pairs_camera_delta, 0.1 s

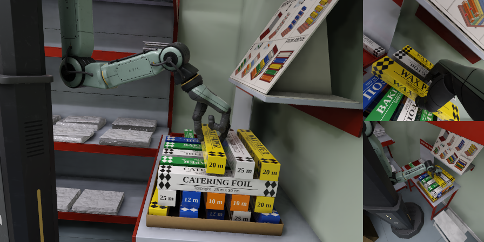R 89 49 778, -7 97 24, 100 7 0, 23, tips 20 28 148, 20 88 150, 8 52 83, -13 49 74. Base. Camera 1210, 7 -97 -25

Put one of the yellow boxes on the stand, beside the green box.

position x=+1 y=-21 z=+31 rotation rx=-0.2 ry=-0.2 rz=+0.5 grip=-15 thumb thumb_x=+1 thumb_y=+15 thumb_z=-3 index index_x=+2 index_y=-15 index_z=-3 middle middle_x=+0 middle_y=+0 middle_z=-4 ring ring_x=+0 ring_y=+0 ring_z=-3 | base forward=+0 left=+0 turn_left=+0.0
